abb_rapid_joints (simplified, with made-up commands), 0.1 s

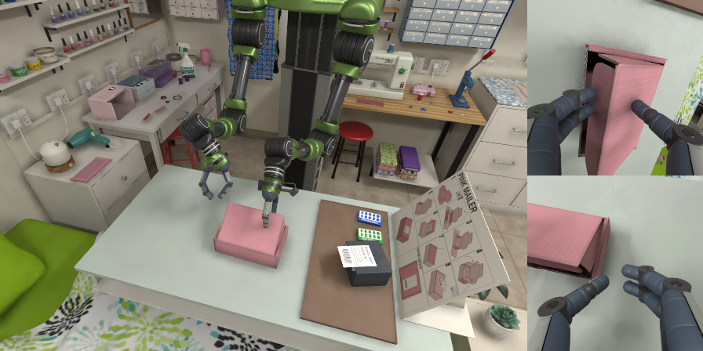R joints -8 30 91 45 -103 82, 670 -44 456, 40 15 -90, 41 -91 2, 16, tips 0 -16 144, 12 17 145, -12 17 145. L joints -11 18 102 -20 -68 -157, 666 152 426, 26 4 -96, 94 21 27, 44, tips 0 29 145, 12 -31 146, -12 -33 146. Torso joints 578. Base. Camera 1283 421 1156, -70 -33 -63, -43 90 2
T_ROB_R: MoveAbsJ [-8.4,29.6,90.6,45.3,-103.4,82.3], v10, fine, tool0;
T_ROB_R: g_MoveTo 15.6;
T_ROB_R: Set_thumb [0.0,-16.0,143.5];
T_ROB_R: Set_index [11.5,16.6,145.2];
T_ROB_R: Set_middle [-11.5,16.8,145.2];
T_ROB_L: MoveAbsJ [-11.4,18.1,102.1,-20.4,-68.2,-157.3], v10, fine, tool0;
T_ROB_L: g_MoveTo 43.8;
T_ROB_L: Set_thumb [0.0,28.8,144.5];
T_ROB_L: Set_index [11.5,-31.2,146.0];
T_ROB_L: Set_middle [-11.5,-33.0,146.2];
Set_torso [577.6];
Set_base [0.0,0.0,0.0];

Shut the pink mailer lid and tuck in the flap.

T_ROB_R: MoveAbsJ [-4.3,32.5,82.8,54.5,-94.6,95.7], v400, fine, tool0;
T_ROB_R: g_MoveTo 13.8;
T_ROB_R: Set_thumb [0.0,-15.7,145.2];
T_ROB_R: Set_index [11.5,15.0,146.5];
T_ROB_R: Set_middle [-11.5,15.3,146.6];
T_ROB_L: MoveAbsJ [-12.5,13.2,104.2,-24.1,-60.6,-153.9], v200, fine, tool0;
T_ROB_L: g_MoveTo 28.2;
T_ROB_L: Set_thumb [0.0,25.2,144.7];
T_ROB_L: Set_index [11.5,-27.8,145.8];
T_ROB_L: Set_middle [-11.5,-30.3,146.2];
Set_base [0.0,-0.2,0.0];
